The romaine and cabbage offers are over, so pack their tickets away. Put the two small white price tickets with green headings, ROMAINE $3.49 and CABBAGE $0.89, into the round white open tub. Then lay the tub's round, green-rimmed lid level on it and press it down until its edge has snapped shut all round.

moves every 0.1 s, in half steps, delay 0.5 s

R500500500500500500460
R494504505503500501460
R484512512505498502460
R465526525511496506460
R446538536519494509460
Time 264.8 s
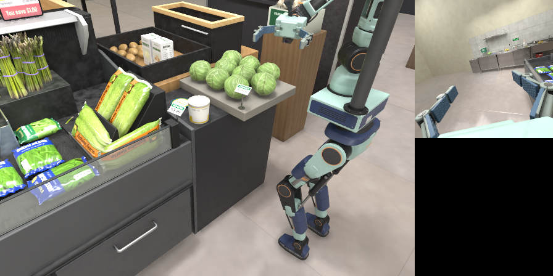C536 R554570477452508413412499548138e659512534

R432550547525492510460
R420560555529490511460
R415564560532490512462
R412564563533492513500
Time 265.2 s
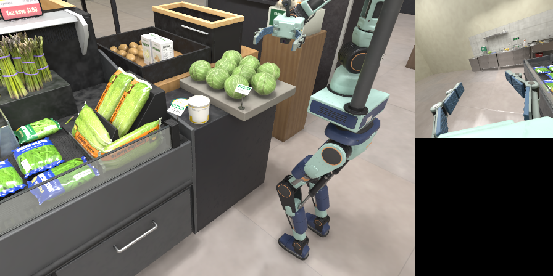C536 R551572480453511412412495547098e653512534

R414562562533492513500
R413564560533492513500
R413564560531492514500
R414564562533492513500
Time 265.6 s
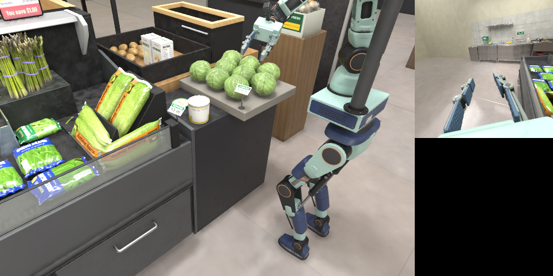C536 R534585492458526413410478537040e632514537

R414564562533492513500e424544507
R413562560533492513500e427548503
R411562559533492513500e428552507
R412562561531492514500e433554507
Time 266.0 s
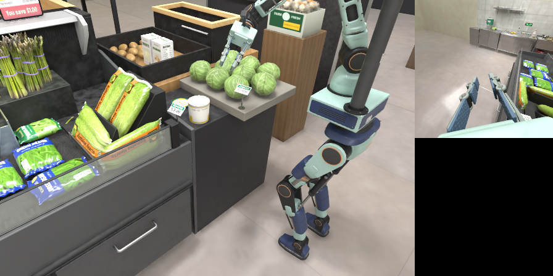C536 R515599505462542418410462522031e612521541

R414562562532492516500
R413562560532492516500
R420558555530492512500
R428552549527494511500
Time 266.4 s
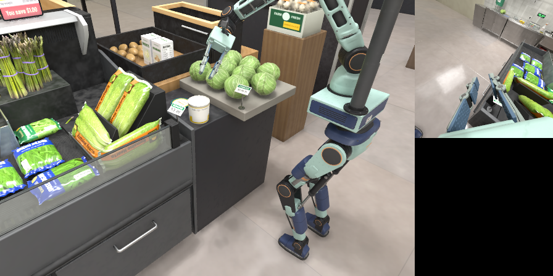C536 R496613519463558427413450504031e595532543

R444536537520496510500
R463522524513498509500
R479512512507500506500
R493504503
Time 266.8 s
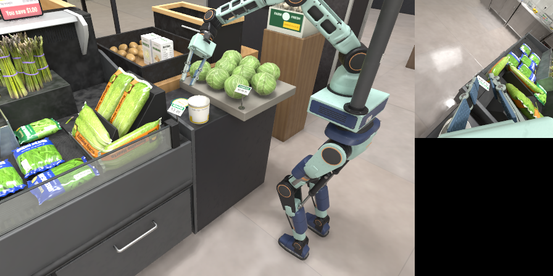C536 R477627533463570439419443484031e580547546

hold
R500498500
hold
R501510497501500502500
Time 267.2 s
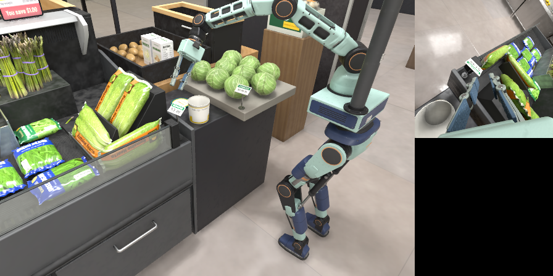C536 R468633539461575446423441475031e575556547

R501526493501498502500
R500544487502494504500
R502564481503492505500
R497564475e486524489
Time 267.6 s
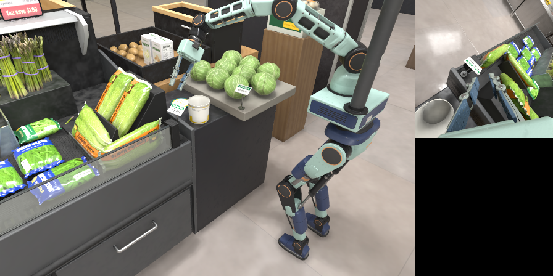C536 R468633539460575447423441475031e575555547

R488554470e481530482
R483540468
R485528476499502498500
R492518484498504496500
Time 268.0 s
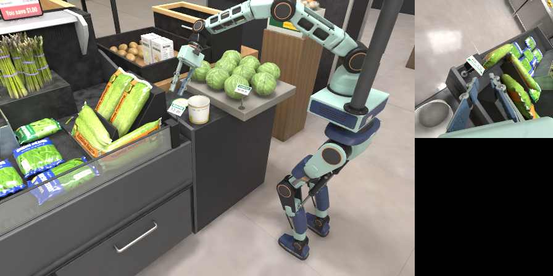C536 R468643536460574446426439472031e573558547

R501512493498506496500
R509506496498506496500
R518504492
R525504484
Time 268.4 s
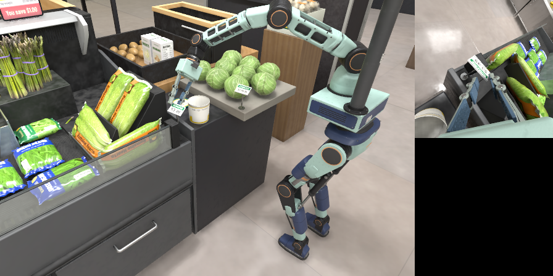C536 R465652530460574446425440472031e570564544

R536504477
R542504472
R546506470
R544512471499492494507
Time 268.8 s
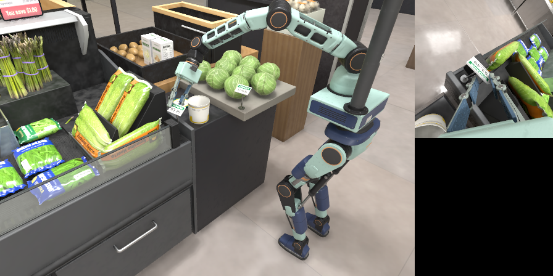C536 R466653529459574447423440476032e570563543

R522512490
R512506492502496495500
R506498489502494499500
R508496483507484510500
